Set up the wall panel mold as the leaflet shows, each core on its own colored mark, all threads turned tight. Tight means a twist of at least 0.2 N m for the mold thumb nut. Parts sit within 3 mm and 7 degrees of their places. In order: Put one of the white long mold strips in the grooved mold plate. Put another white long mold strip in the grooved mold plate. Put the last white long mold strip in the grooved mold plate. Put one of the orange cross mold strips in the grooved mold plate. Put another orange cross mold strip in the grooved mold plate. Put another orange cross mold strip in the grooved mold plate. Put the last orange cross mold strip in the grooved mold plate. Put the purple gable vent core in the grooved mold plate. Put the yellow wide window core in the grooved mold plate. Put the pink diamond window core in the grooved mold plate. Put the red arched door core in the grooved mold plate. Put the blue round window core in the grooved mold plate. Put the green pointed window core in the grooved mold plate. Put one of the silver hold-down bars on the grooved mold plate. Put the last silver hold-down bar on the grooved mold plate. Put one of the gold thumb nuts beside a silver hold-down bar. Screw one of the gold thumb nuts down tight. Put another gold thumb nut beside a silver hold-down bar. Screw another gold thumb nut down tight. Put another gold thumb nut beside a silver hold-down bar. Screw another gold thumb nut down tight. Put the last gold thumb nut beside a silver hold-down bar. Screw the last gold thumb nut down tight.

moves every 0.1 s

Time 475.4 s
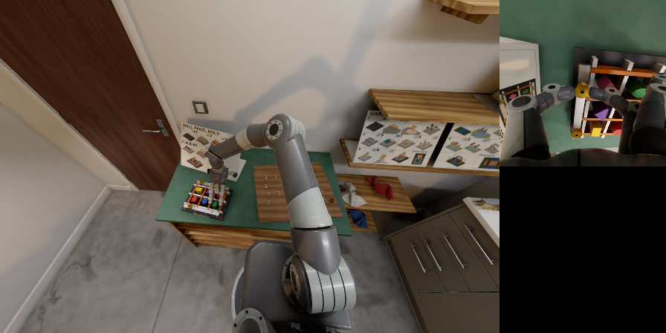C553 R462720377498600495472495404021t500476657i530621660m500520658r470621660e530587346

R500500499499544500500e482483490
R501501500499538500500
R500501500500534500500
R500501500500534500500
R500501500500534500500
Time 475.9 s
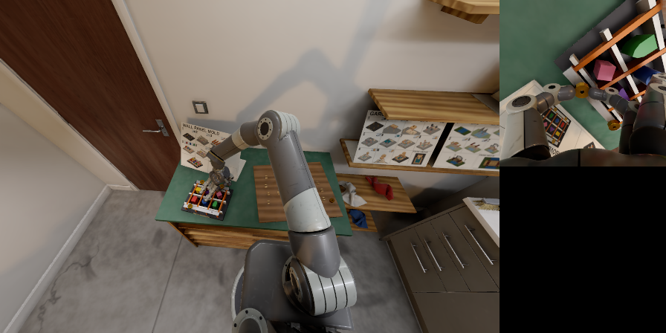C553 R461720377495600497416494446020t500476657i530621660m500519658r470621660e524581342

R500501500500534500500
R501501500500534500500
R501501500500534500500
R500501500500523500500
R500501501500509500500
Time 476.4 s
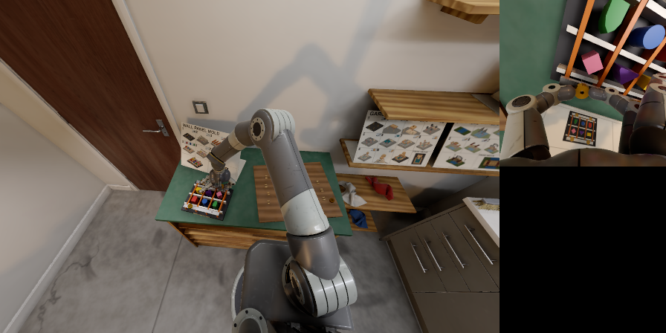C553 R461720377494600500400494494020t500476657i530621660m500520659r470621660e519576339

Ri500505496r500505496
hold
Rt500512494m500482491
R500499502t500505498i500499501m500492497r500499501
R500495502500500500500t500499500i500497503m500500501r500497503
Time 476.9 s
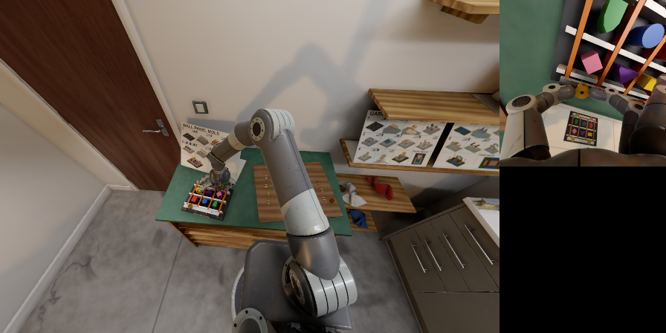C553 R461719376494600500400494495020t500476657i530624657m500520659r470625657e519576338

R500494502500484500500t500498500m500502500
R500497501500464500500t500496500m500504500
R500500501500454500500m500505500
R500500501500454500500i500501499r500501499
R500499500500469500500i500502498m500503501
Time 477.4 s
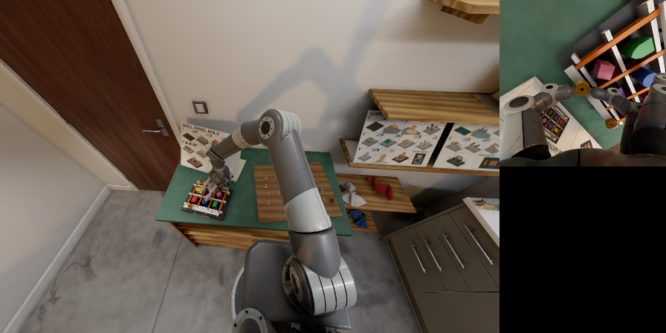C553 R461718377495600496426494433028t500472657i530622659m500524659r470622659e524579342

Rt500500501r500502498
R500500500500499500500i500502498
Rr500503497
Rt500504500m500497500
R500503500t500506500m500495500
R500506500t500505500m500495500
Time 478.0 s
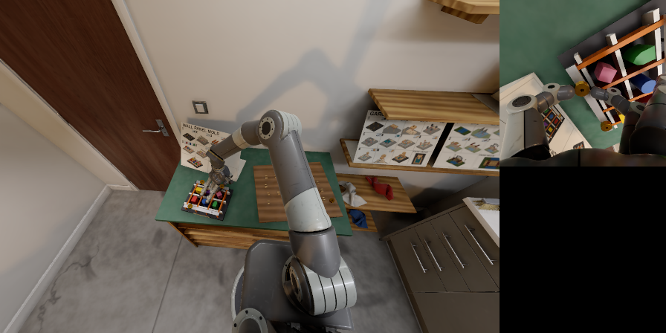C553 R461719377495600496429494430023t500475658i530624657m500522660r470622660e525581342

R500506500500499500500t500501500m500495500r500503497
Rm500498499
Rt500505497i500496504m500489495r500500499
R500502499500502500500t500511494i500493506m500482490r500497502
R501502499t500514493i500493506m500478488r500494505
